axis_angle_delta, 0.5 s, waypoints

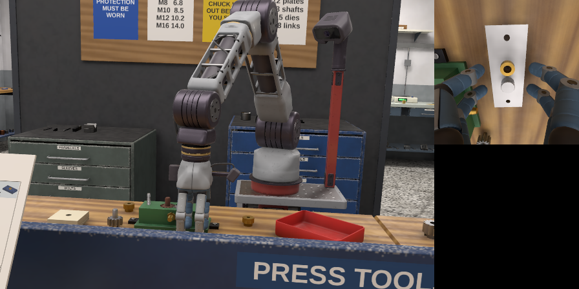R 879 -195 33, 0 -1 -100, 100 0 0, 63, tips 18 -39 146, 18 40 147, -18 39 147, -18 -39 147. Camera 1750 -81 363, -98 -8 -17, -9 100 3

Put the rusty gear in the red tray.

position: -5.6 -4.7 7.7; gripper: 6.4; thumb: 0.0 -0.1 0.1; index: 0.0 0.0 0.0; middle: 0.0 0.0 0.0; ring: 0.0 -0.1 0.0
